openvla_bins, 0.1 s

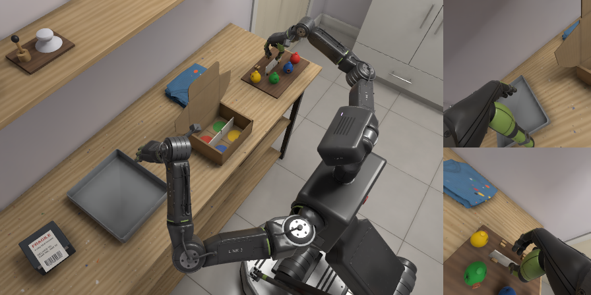R 232 -412 1654, -4 57 82, -81 -50 31, 23, tips 15 28 124, 23 66 125, 7 66 125, -10 40 66, -21 39 59. L -199 52 1187, -3 57 82, 80 51 -33, 96, tips 15 12 123, 21 -106 124, 4 -106 125, -13 -107 122, -28 -104 102. Base. Camera 2015, 3 -57 -82

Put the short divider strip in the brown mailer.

127 132 134 128 128 129 62 128 128 128 128 128 128 128 128 128 128 128 128 128 128 128 128 128 128 128 128 128 255 128 128 128 128 128 128 128 128 128 128 128 128 128 128 128 128 128 128
